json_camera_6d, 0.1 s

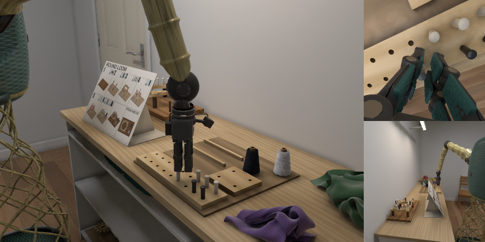R 5 125 996, 1 94 33, -11 33 -94, 13. Base. Camera 521, -1 -95 -33
{"arm": {"position": [0.005, 0.125, 0.996], "rotation": [0.994, 0.032, -0.108, -0.112, 0.327, -0.938], "gripper": 0.013}, "base": [0.000, 0.000, 0.000]}

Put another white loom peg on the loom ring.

{"arm": {"position": [0.005, 0.100, 0.991], "rotation": [0.994, 0.032, -0.108, -0.112, 0.326, -0.939], "gripper": 0.007}, "base": [0.000, 0.000, 0.000]}
